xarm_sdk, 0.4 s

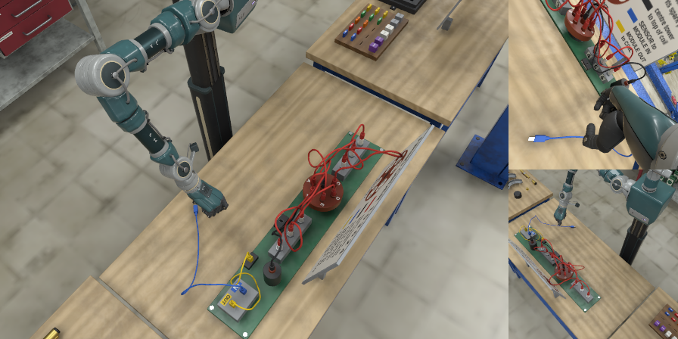R 233 -496 946, -16 -12 -98, 96 23 -19, 16, tips 17 25 106, 17 69 108, 6 43 74, -10 40 66, -21 39 60. Base. Camera 720 -949 2181, -29 44 -85, 87 49 -5
arm.set_servo_cartesian([232.6, -496.3, 946.1, -169.2, 4.6, 104.2])
arm.set_gripper_position(145)
arm.move_thumb(17.1, 24.8, 106.2)
arm.move_index(17.2, 69.1, 107.9)
arm.move_middle(6.5, 43.3, 74.3)
arm.move_ring(-9.6, 40.2, 65.7)
arm.move_little(-21.4, 39.0, 59.8)
base.move(0.0, 0.0, 0.0)

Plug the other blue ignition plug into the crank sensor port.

arm.set_servo_cartesian([179.6, -486.6, 946.0, -168.8, -12.2, 110.0])
arm.set_gripper_position(149)
arm.move_thumb(17.6, 24.3, 106.8)
arm.move_index(17.1, 69.5, 107.9)
arm.move_middle(6.5, 43.3, 74.4)
arm.move_ring(-9.7, 40.2, 65.5)
arm.move_little(-21.3, 38.9, 59.5)
base.move(0.1, -0.1, 0.0)
